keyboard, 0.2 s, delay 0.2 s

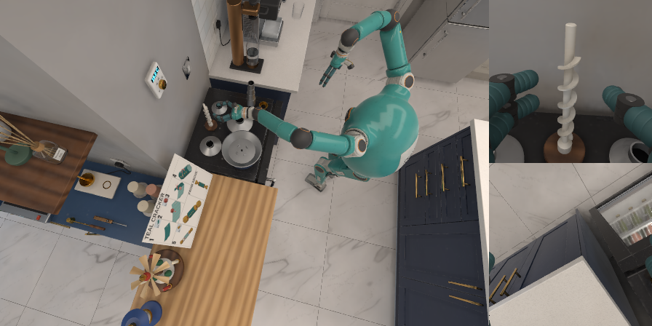R 443 982 836, 0 100 0, -69 0 -72, 126, tips 0 -75 146, 12 74 147, -12 74 147. L -178 1056 674, -96 17 22, 22 0 98, 54, tips 0 36 146, 12 -35 147, -12 -35 147. Base. Camera 2135, -3 95 33, 100 3 0

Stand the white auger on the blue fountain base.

L> a14 f3 w2 x14 thumb 0 -5 1 index 0 3 1 middle 0 4 1
